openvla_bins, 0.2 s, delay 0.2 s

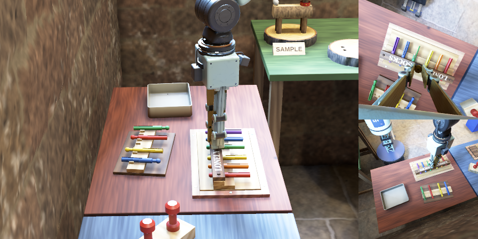R 95 45 1559, 2 89 46, 23 44 -87, 26. Camera 837, -2 -89 -46

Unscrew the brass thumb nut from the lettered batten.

128 128 128 127 72 99 31
